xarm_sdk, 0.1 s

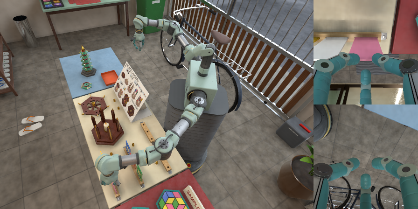R 531 -429 306, 0 0 -100, 44 -90 0, 24, tips 0 -20 147, 17 10 147, -17 10 147. L 466 664 161, 0 -1 -100, -91 41 0, 24, tips 0 20 147, 17 -10 146, -17 -10 146. Base. Camera 242 993 1241, 4 -65 -76, -99 -14 7
right.set_servo_cartesian([531.0, -429.3, 306.2, 179.9, 0.3, 25.8])
right.set_gripper_position(143)
right.move_thumb(0.0, -20.3, 146.8)
right.move_index(17.2, 9.7, 146.6)
right.move_middle(-17.2, 9.7, 146.7)
left.set_servo_cartesian([466.0, 664.2, 160.8, -179.8, -0.4, -114.0])
left.set_gripper_position(141)
left.move_thumb(0.0, 20.0, 146.5)
left.move_index(16.9, -10.2, 146.1)
left.move_middle(-16.9, -9.8, 146.1)
base.move(0.0, 0.0, 0.0)

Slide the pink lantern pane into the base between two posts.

right.set_servo_cartesian([531.1, -429.1, 306.2, 180.0, 0.3, 25.9])
right.set_gripper_position(145)
right.move_thumb(0.0, -20.5, 146.9)
right.move_index(17.4, 9.7, 146.8)
right.move_middle(-17.3, 10.1, 146.9)
left.set_servo_cartesian([466.6, 662.5, 162.0, -179.8, -0.5, -114.0])
left.move_thumb(0.0, 20.6, 146.8)
left.move_index(17.2, -10.4, 146.3)
left.move_middle(-17.2, -9.9, 146.2)
